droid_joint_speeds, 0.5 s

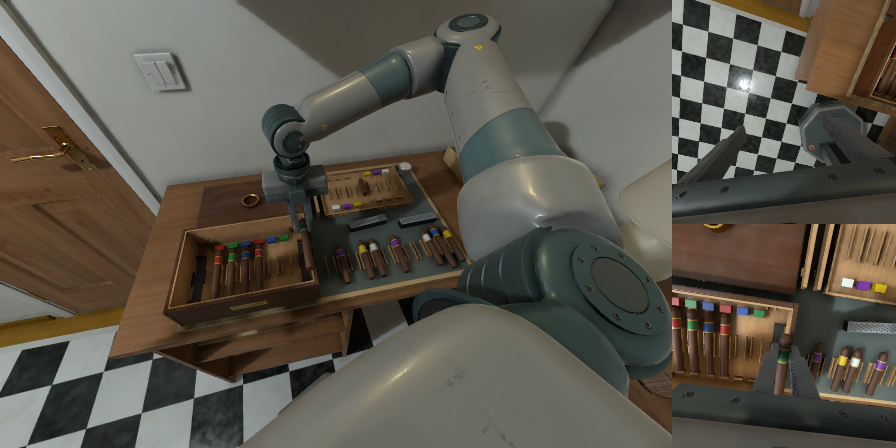R joints 103 46 -110 127 -89 77 -76, 477 -212 954, -1 -1 -100, -42 -91 1, 18. L joints -27 128 28 119 117 -71 42, 483 376 1102, 0 0 -100, 0 -100 0, 128. Torso joints 715. Base. Head -37 50. Camera 116 -45 1435, 51 -38 -77, -60 -80 0

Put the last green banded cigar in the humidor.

[-0.24, -0.21, -0.04, -0.19, -0.21, -0.11, 0.08, 0.87, 0.01, 0.00, 0.00, 0.01, 0.00, 0.00, 0.00, 0.00, 0.000, 0.000, 0.000, 0.000, 0.00, 0.00]
